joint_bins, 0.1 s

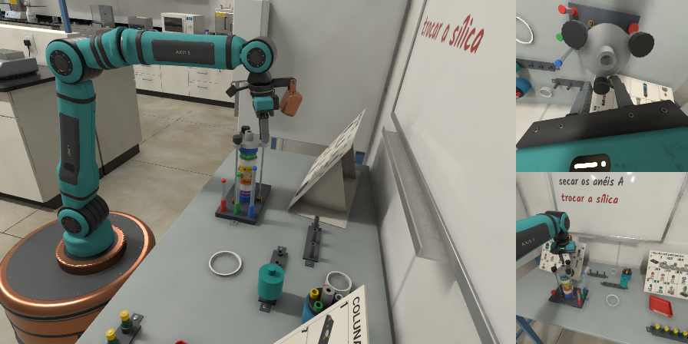R joints 1 6 82 1 85 -18, 745 -3 250, 13 2 -99, -29 96 -2, 37. Camera 855 -831 588, -12 87 -49, 98 18 7

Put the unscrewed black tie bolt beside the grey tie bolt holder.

128 126 131 127 121 141 85
